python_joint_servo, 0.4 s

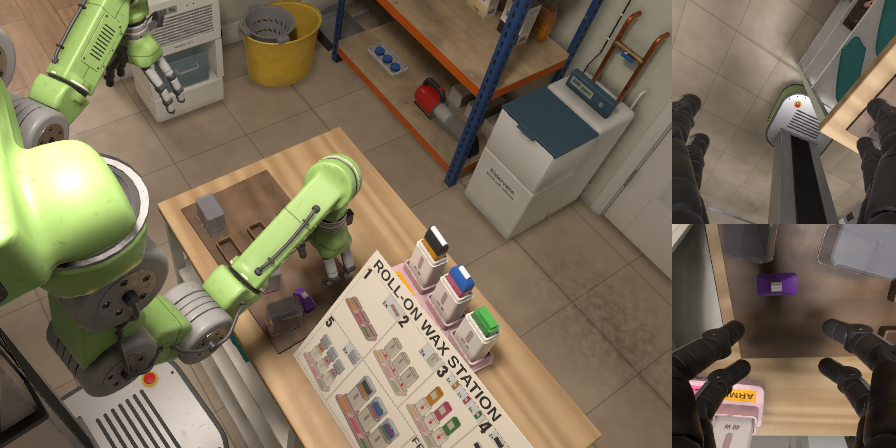R joints -5 -11 46 83 109 160 29, 462 -166 116, 1 0 -100, 8 100 0, 61, tips 19 -38 146, 18 38 147, -18 38 147, -18 -38 147. L joints 26 -38 93 62 110 159 -160, 392 348 195, 0 0 -100, 42 -91 0, 126, tips 18 74 147, 18 -74 147, -18 -74 147, -18 74 147. Torso joints 815. Base. Camera 14 -590 1133, 42 38 -82, 77 -63 10
right.servo_j([-0.084, -0.199, 0.804, 1.447, 1.904, 2.792, 0.499])
right.gripper.move(0.061)
right.move_thumb(0.019, -0.038, 0.146)
right.move_index(0.018, 0.038, 0.147)
right.move_middle(-0.018, 0.038, 0.147)
right.move_ring(-0.018, -0.038, 0.147)
left.servo_j([0.449, -0.657, 1.620, 1.077, 1.923, 2.778, -2.800])
left.gripper.move(0.126)
left.move_thumb(0.018, 0.074, 0.147)
left.move_index(0.018, -0.074, 0.147)
left.move_middle(-0.018, -0.074, 0.147)
left.move_ring(-0.018, 0.074, 0.147)
torso.move(0.815)
base.move(0.000, 0.000, 0.000)

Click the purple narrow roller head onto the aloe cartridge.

right.servo_j([-0.073, -0.186, 0.569, 1.595, 2.070, 2.610, 0.641])
right.move_thumb(0.019, -0.039, 0.146)
right.move_index(0.018, 0.039, 0.147)
left.servo_j([0.449, -0.656, 1.618, 1.078, 1.924, 2.777, -2.799])
